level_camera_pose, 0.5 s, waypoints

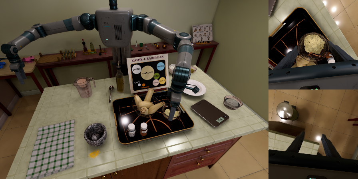R -915 624 865, -14 99 -5, -37 0 93, 64. L 214 602 510, -1 100 0, -29 0 -96, 109. Base. Camera 777, -1 65 76, 100 1 0
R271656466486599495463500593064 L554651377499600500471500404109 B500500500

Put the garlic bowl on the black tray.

L580666388499600500484500401099
